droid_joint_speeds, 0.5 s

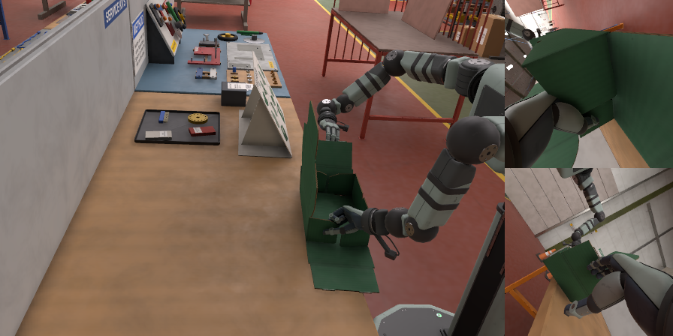R joints 83 64 50 77 -33 -65 -110, 461 -262 87, 19 65 -74, -5 75 65, 71, tips 13 -2 105, 18 81 105, 3 81 105, -10 81 102. L joints 103 18 4 104 -54 27 -146, 540 116 44, 84 -3 -54, 4 100 0, 0, tips 10 -33 104, 19 -42 105, 6 -43 104, -8 -36 47. Torso joints 786. Base. Camera 829 1033 747, -8 -87 -49, -100 5 7

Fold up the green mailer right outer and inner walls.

[0.11, -0.11, 0.07, 0.26, 0.04, 0.24, 0.15, 0.13, 0.000, 0.000, 0.000, 0.000, 0.000, 0.000, 0.000, 0.000, 0.000, 0.000, 0.000, 0.000, 0.00, 0.00, 0.00, 0.00, 0.00, 0.00, 0.00, 1.00, 0.000, 0.000, 0.000, 0.000, 0.000, 0.000, 0.000, 0.000, 0.000, 0.000, 0.000, 0.000, 0.000, 0.000, 0.000, 0.000]
